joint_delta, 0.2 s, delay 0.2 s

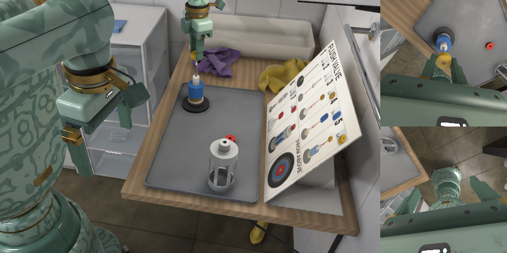R joints 131 21 -96 103 -94 108 -134, 409 -45 1123, 0 0 -100, 0 -100 0, 110. L joints 85 97 -68 113 135 -119 103, 355 502 1004, 0 0 -100, 72 -69 0, 32. Torso joints 288. Base. Camera 683 -359 1503, -28 70 -65, 93 38 0

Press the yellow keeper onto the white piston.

R500499500498500500499500 L479503466504438578457490
